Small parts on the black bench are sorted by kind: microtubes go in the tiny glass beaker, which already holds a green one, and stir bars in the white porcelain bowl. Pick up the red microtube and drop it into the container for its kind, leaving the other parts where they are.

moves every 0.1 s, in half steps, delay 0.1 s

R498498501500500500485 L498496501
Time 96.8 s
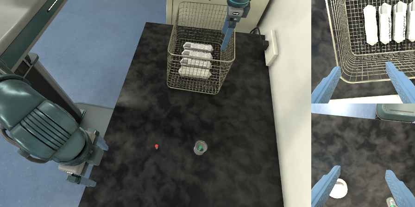C560 R459623275500600501521499598080e438560290 L561623388500600500522500598080e535560394

R506498508 L482496505
R518498519500500500471 L455496509
R531496530 L430496515
R539496538500500500460 L411496519
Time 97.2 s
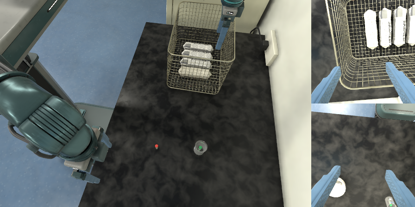C560 R462623278500600501521499598073e440560291 L554623389500600500522500598080e531560395

R544496542499500498470 L398496522
R547496543 L397496524
R547496543 L398496522
R545498544 L398498522
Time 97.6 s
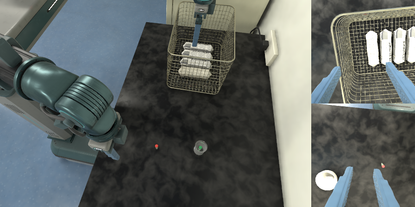C560 R472623287500600500521500598036e449560298 L533623394501600500522500598080e510560399

R544498542 L398498522
R544498542 L398496522
R545498544 L398498522
R547498543 L398498522
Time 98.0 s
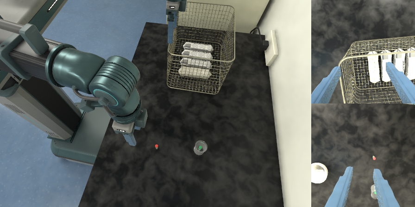C560 R483623296500600500521500598036e458560305 L510623399501600500522500598080e488560404

R543498541 L405498521
R538498537 L411498519
R530498528 L428498516
R522498521 L449498511
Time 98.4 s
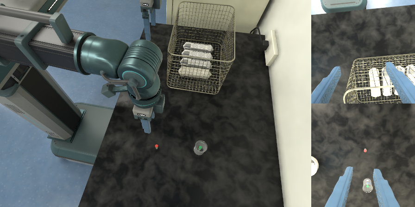C560 R492623305500600500521500598036e468560312 L490623403501600500522500598080e467560408

R512498514 L472498505
L488498501
L496498501
hold
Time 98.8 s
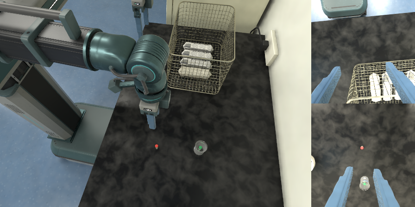C560 R495623307500600500521500598036e471560314 L485623404500600500522500598080e460560410

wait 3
R496498501
L496498501
hold
hold
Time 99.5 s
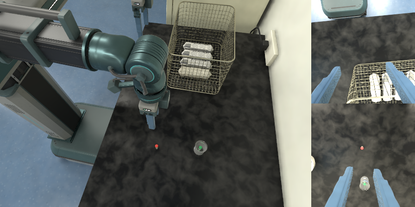C560 R494623307500600500521500598036e470560314 L485623404500600500522500598080e460560410

L498498501
R497500500 L498500501
R497508500e501510502 L498508501e500510500
R498518501e501522502 L498520501e500522500
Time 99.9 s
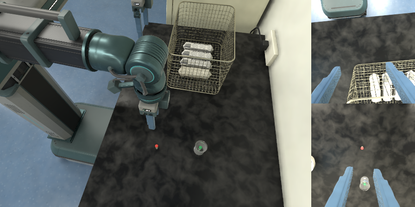C560 R494624307500600500521500598036e470561314 L485624404500600500522500598080e460561410

R498530501e501532502 L498530501e500532500
R498538501e501538502 L497540500e500538500
R498548501e501544502 L497548500e500544500
R498554501e502544499 L498556501e500544500
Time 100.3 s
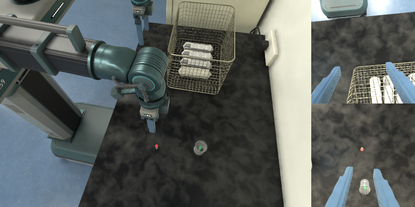C560 R494631307500600500521500598036e470567314 L485631404500600500522500598080e460567410

R497554500e502542499 L498554501e500542500
R497552500e500542500 L498552501e500542500
R497554500e501542502 L497554500e500542500
R498554501e501542502 L497554500e500542500
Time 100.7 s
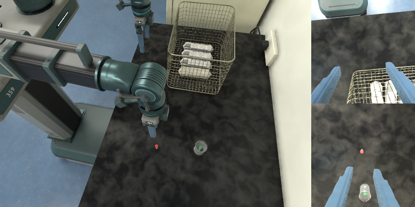C560 R494641307500600500521500598036e470577314 L485641404500600500522500598080e460577410

R498554501e501542502 L498554501e500542500
R498552501e501542502 L498552501e500542500
R498554501e500542500 L498556501e500542500
R497554500e500542500 L497554500e500542500
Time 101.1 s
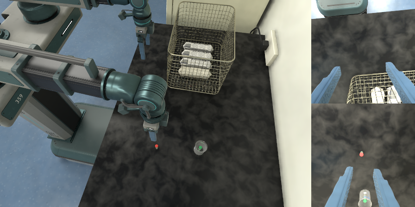C560 R494651307500600500521500598036e470587314 L485651404500600500522500598080e460587410

R497552500e500542500 L497552500e500542500
R498552501e501542502 L498554501e500542500
R498552501e501542502 L498552501e500542500
R498554501e502542499 L498554501e500542500
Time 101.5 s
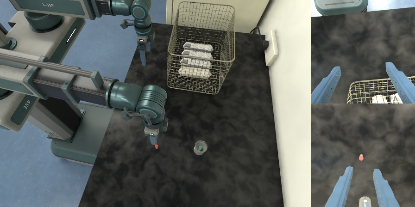C560 R494661307500600500521500598036e470597314 L485661404500600500522500598080e460597410

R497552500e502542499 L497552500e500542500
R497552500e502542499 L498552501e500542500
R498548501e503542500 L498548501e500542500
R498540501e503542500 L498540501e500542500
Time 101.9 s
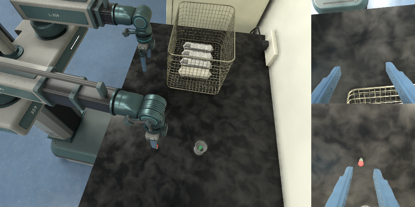C560 R494671307500600500521500598036e470607314 L485671404500600500522500598080e460607410

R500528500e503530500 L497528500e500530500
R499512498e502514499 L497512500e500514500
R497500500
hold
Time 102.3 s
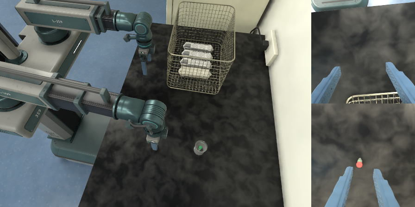C560 R494677307500600500521500598036e470614314 L485677404500600500522500598080e460614410

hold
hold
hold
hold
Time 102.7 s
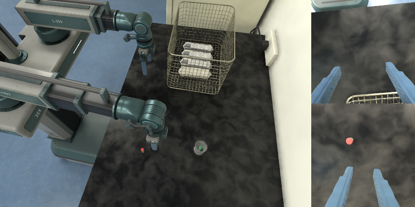C560 R494677307500600500521500598036e470614314 L485677404500600500522500598080e460614410

R465496488
R433496478
R431496478
R447496484
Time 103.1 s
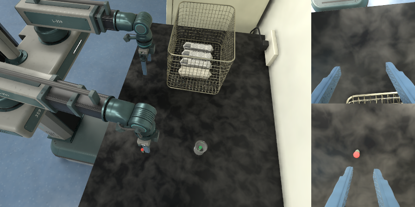C560 R485677304500600500521500598036e463614312 L485677404500600500522500598080e460614410

R473498492 L500498500
R490498497
hold
hold
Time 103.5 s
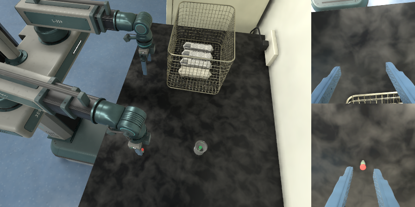C560 R480677302500600500521500598036e457614311 L485677404500600500522500598080e460614410

L498498501
R498508501e501510502 L498508501e500510500
R498522501e501526502 L498522501e500526500
R498534501e501536502 L498534501e500536500
R498532501e503534500 L498532501e500534500
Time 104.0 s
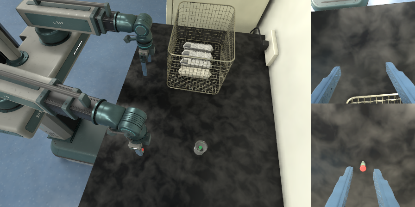C560 R480679302500600500521500598036e457617311 L485679404500600500522500598080e460617410

R498518501e503520500 L498518501e500520500
hold
hold
hold
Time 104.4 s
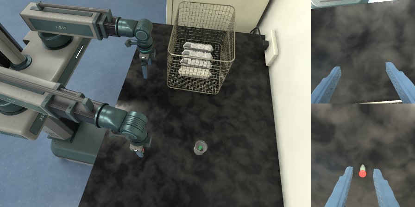C560 R480684302500600500521500598036e457621311 L485684404500600500522500598080e460621410

hold
R499498498500500500473
hold
R498498501
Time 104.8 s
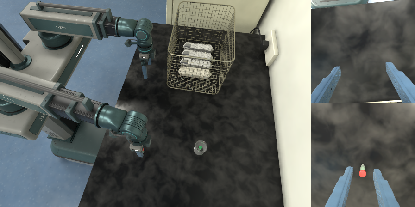C560 R480684302500600500521500598036e457621311 L485684404500600500522500598080e460621410

hold
hold
hold
hold
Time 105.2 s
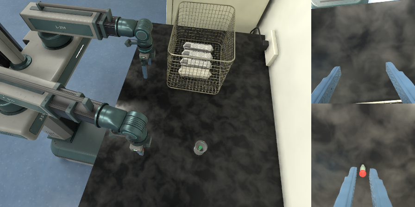C560 R480684302500600500521500598015e457621311 L485684404500600500522500598080e460621410

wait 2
R498498501500500500497
R498498501500500500497
R500498500500500500497
R499498498500500500497
R497498500500500500497
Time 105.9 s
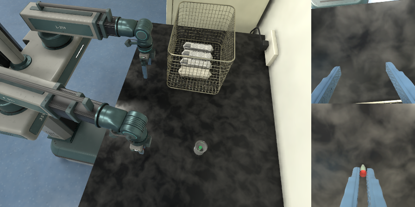C560 R480684302500600500521500598012e457621311 L485684404500600500522500598080e460621410

R498498501500500500497
R498498501500500500497
R498498501500500500497
R498498501500500500497
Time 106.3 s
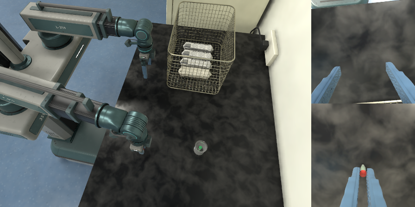C560 R480684302500600500521500598012e457621311 L485684404500600500522500598080e460621410

R498496501500500500497
R498486501500500500497e498490501 L499488498e500490500
R497470500500500500497e498472501 L499470498e500472500
R497454500499500498497e498460501 L498454501e500460500
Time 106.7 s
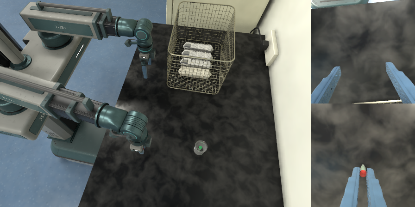C560 R480683302500600500521500598012e457620311 L485683404500600500522500598080e460620410

R498444501499500498497e498456501 L498444501e498456501
R498440501500500500497e503456500 L498440501e498456501
R500442500500500500497e502458499 L498442501e498458501
R499444498500500500497e502458499 L498444501e498458501
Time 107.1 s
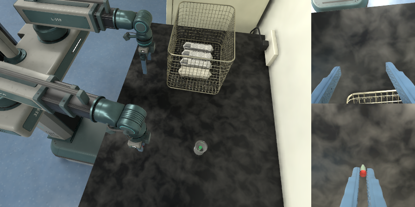C560 R480674302500600500521500598012e457611311 L485674404500600500522500598080e460611410

R497454500500500500497e502458499 L498454501e500458500
R498472501500500500497e500474500 L497472500e500474500
R498490501500500500497
R498500501500500500497
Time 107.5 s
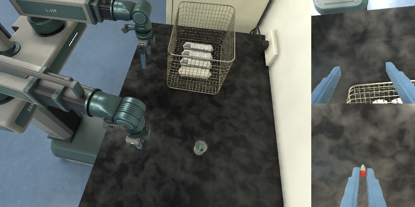C560 R480665302500600500521500598012e457602311 L485665404500600500522500598080e460602410

R498498501500500500497
R498498501500500500497 L498498501
R500498500500500500497
R521498502500500500497
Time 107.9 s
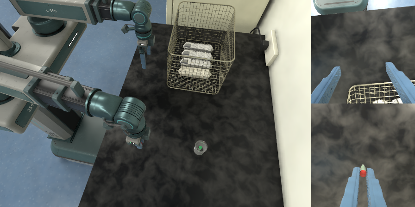C560 R480665302500600500521500598012e457603311 L485665404500600500522500598080e460603410

R549498504500500500497
R579498505500500500497
R599498506500500500497
R609498509500500500497
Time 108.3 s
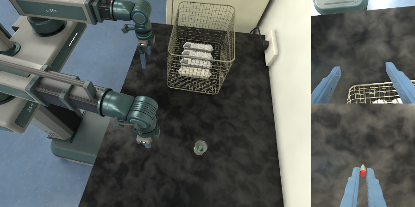C560 R491665303500600500521500598012e467603311 L485665404500600500522500598080e460603410

R608498507500500497497
R606498509500500497497
R606496509500500500504
R601498508
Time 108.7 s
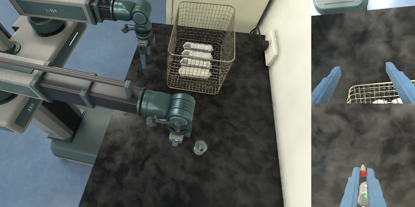C560 R515666304500600500521500598012e491603311 L485665404500600500522500598080e460603410

R591498507
R568496506
R547496504
R523496501
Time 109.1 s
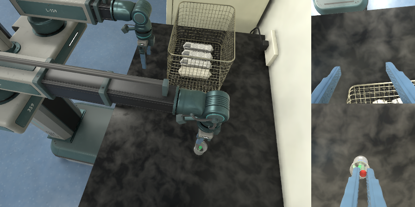C560 R535666306499600500521500598012e511603312 L485666404500600500522500598080e460603410

R506496501
R498496501
hold
hold
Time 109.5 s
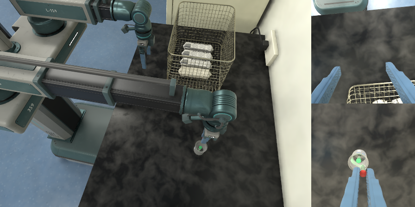C560 R539666306500600500521500598012e514603312 L485665404500600500522500598080e460603410

hold
hold
hold
hold
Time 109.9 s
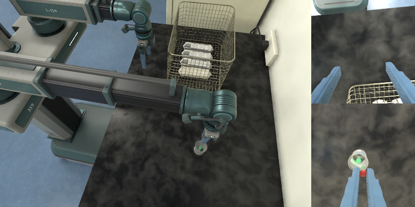C560 R539666306500600500521500598012e514603312 L485665404500600500522500598080e460603410

R497500500 L498500501
R497510500e500514500 L498512501e500514500
R500524500e500528500 L500524500e500528500
R500530500e500534500 L499530498e500534500
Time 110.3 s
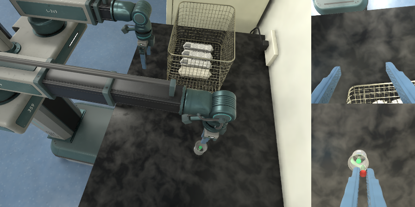C560 R538667306500600500521500598012e514604312 L485667404500600500522500598080e460604410

R498524501e500526500 L497524500e500526500
hold
hold
hold
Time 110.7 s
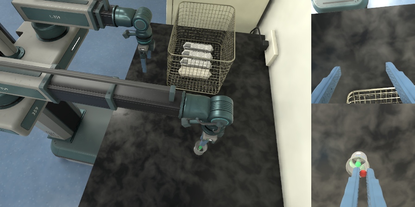C560 R539672306500600500521500598012e514609312 L485672404500600500522500598080e460609410

hold
hold
R500496503
hold
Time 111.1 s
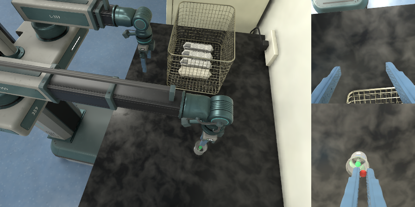C560 R539672306500600500521500598012e514609312 L485672404500600500522500598080e460609410

hold
hold
R498500501 L498502501
R498512501e498516501 L498514501e500516500
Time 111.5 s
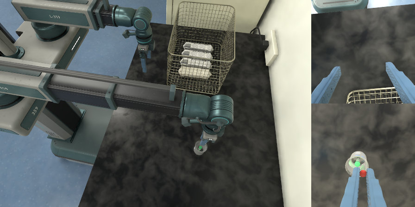C560 R539672306500600500521500598012e515609312 L485672404500600500522500598080e460609410

R498524501e500528500 L500524500e500528500
R498524501e500528500 L500526500e500528500
R497512500e500516500 L497514500e500516500
R497500500
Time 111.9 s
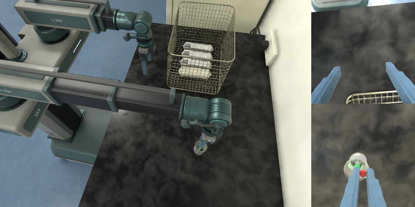C560 R539677306500600500521500598012e515614312 L485677404500600500522500598080e460614410

hold
hold
R500496500500500500525
hold
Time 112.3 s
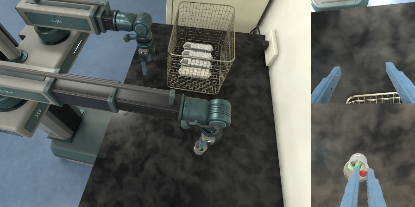C560 R539677306500600500521500598012e514614312 L485677404500600500522500598080e460614410

hold
hold
hold
hold
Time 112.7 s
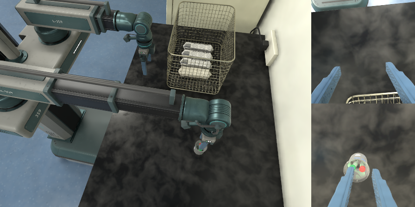C560 R539677306500600500521500598036e515614312 L485677404500600500522500598080e460614410

hold
hold
R498494501 L498494501
R498484501e498486501 L498484501e500486500
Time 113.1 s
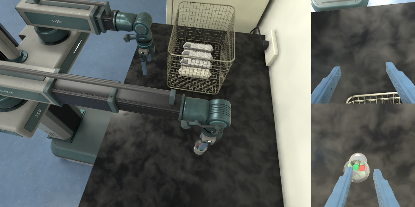C560 R539677306500600500521500598037e515614312 L485677404500600500522500598080e460614410

R497468500e498470501 L498468501e500470500
R497452500e497460500 L498452501e500460500
R497442500e498456501 L497444500e500456500
R498440501e498456501 L499440498e500456500
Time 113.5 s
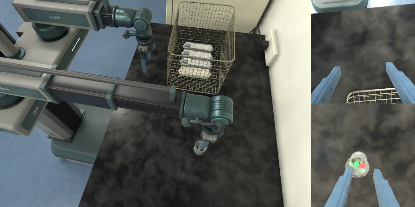C560 R539672306500600500521500598037e515609312 L485671404500600500522500598080e460609410

R498442501e498458501 L500442500e502458499
R498442501e498458501 L498442501e500458500
R498448501e500458500 L498450501e500458500
R498462501e500466500 L498462501e500466500
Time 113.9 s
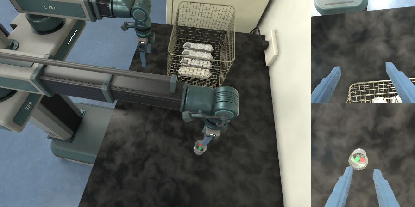C560 R539661306500600500521500598037e515598312 L485661404500600500522500598080e460598410

hold
hold
hold
L497498500
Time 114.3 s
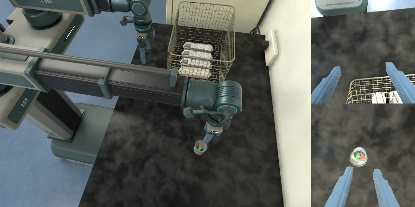C560 R539657306500600500521500598037e515594312 L485657404500600500522500598080e460594410

hold
hold
hold
hold
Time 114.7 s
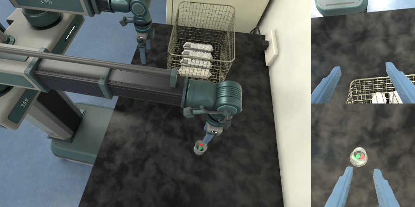C560 R539657306500600500521500598037e515594312 L485657404500600500522500598080e460594410

hold
hold
hold
hold
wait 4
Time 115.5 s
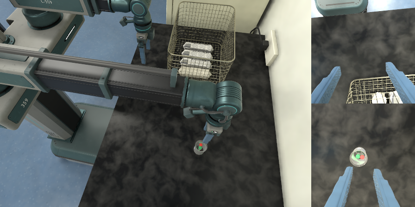C560 R539657306500600500521500598037e515594312 L485657404500600500522500598080e460594410

hold
hold
hold
hold
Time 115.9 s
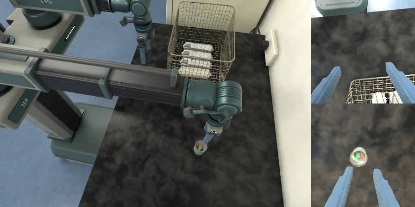C560 R539657306500600500521500598037e515594312 L485657404500600500522500598080e460594410

done
